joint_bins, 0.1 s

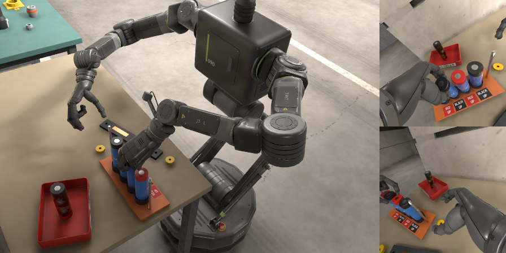R joints 41 54 -41 104 83 -45 37, 503 -154 134, -10 73 -68, 99 14 0, 74, tips 15 2 124, 23 92 125, 7 91 126, -10 40 66, -21 39 60. L joints 104 39 -111 116 54 -59 93, 488 85 140, -1 -18 -98, -100 3 1, 32, tips 16 -23 124, 24 -69 125, 6 -70 125, -10 -43 56, -22 -42 51. Torso joints 271. Base. Camera 805 651 925, -49 -52 -69, -78 62 9

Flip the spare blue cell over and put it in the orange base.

128 128 128 128 128 128 128 198 128 128 128 128 128 128 128 128 128 128 128 128 128 128 128 127 128 128 128 126 128 129 44 128 128 128 128 128 128 128 128 128 128 128 128 128 128 128 128 128 128 128
